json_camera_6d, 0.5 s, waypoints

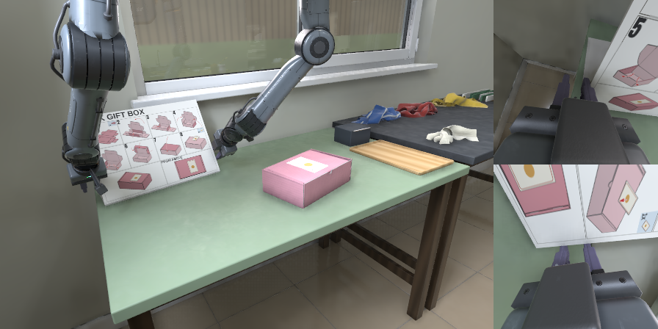R -118 -48 1158, -40 35 85, -39 -90 19, 30. L -496 67 929, -34 50 80, 83 -25 51, 25. Base. Camera 446, -6 -93 -37
{"right": {"position": [-0.118, -0.048, 1.158], "rotation": [-0.832, 0.252, -0.494, -0.385, -0.903, 0.188], "gripper": 0.030}, "left": {"position": [-0.496, 0.067, 0.929], "rotation": [-0.450, -0.829, 0.331, 0.826, -0.247, 0.507], "gripper": 0.025}, "base": [0.000, 0.000, 0.000]}

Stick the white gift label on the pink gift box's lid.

{"right": {"position": [-0.107, -0.045, 1.148], "rotation": [-0.868, 0.228, -0.440, -0.346, -0.915, 0.208], "gripper": 0.030}, "left": {"position": [-0.497, 0.059, 0.949], "rotation": [-0.400, -0.844, 0.357, 0.869, -0.226, 0.439], "gripper": 0.026}, "base": [0.000, 0.000, 0.000]}
